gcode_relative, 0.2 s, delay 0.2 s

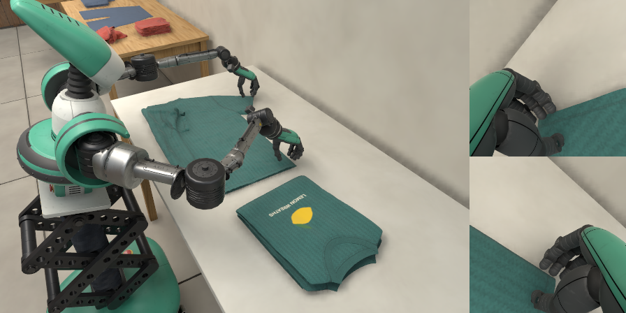R 663 -227 37, 3 0 -100, 100 -1 3, 27, tips 15 26 125, 21 68 125, 4 67 125, -13 68 122, -27 70 109. L 781 242 35, -1 1 -100, -95 33 1, 26, tips 15 -26 124, 21 -67 125, 4 -68 125, -12 -67 122, -28 -70 109. Base. Camera 62 -1044 793, 36 72 -60, 88 -47 -4

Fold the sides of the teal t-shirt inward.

T1 G91 G1 X0.3 Y-0.1 Z-3.7
T2 G91 G1 X0.4 Y0.0 Z-3.7 A0.0 B0.0 C0.0 S26.1
